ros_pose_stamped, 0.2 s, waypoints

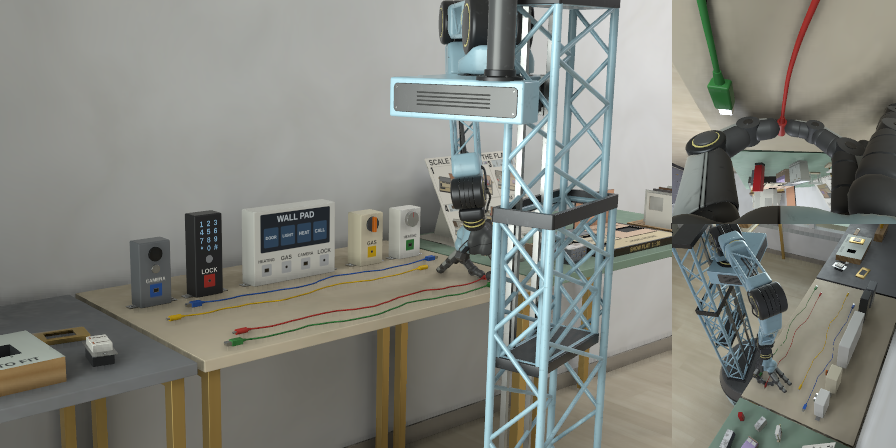R 272 -380 6, 3 -44 -90, 100 -6 6, 5, tips 0 -18 157, 30 126 156, 0 11 160, -30 117 164. Base. Camera -912 1798 638, 60 -77 -20, -79 -62 1
pose: {position: {x: 0.2716, y: -0.3799, z: 0.0061}, orientation: {x: 0.715, y: 0.662, z: -0.141, w: 0.175}}
gripper: {position: 0.0053}
thumb: {thumb_x: 0.0000, thumb_y: -0.0177, thumb_z: 0.1567}
index: {index_x: 0.0303, index_y: 0.1257, index_z: 0.1561}
middle: {middle_x: 0.0000, middle_y: 0.0108, middle_z: 0.1601}
ring: {ring_x: -0.0303, ring_y: 0.1166, ring_z: 0.1640}
base: {forward: 0.0000, left: 0.0000, turn_left: 0.000}

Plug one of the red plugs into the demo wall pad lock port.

pose: {position: {x: 0.2740, y: -0.3783, z: 0.0181}, orientation: {x: 0.702, y: 0.676, z: -0.137, w: 0.178}}
gripper: {position: 0.0000}
thumb: {thumb_x: 0.0000, thumb_y: 0.0041, thumb_z: 0.1422}
index: {index_x: 0.0303, index_y: 0.1264, index_z: 0.1554}
middle: {middle_x: 0.0000, middle_y: -0.0235, middle_z: 0.1315}
ring: {ring_x: -0.0303, ring_y: 0.1216, ring_z: 0.1593}
base: {forward: 0.0001, left: 0.0000, turn_left: 0.000}
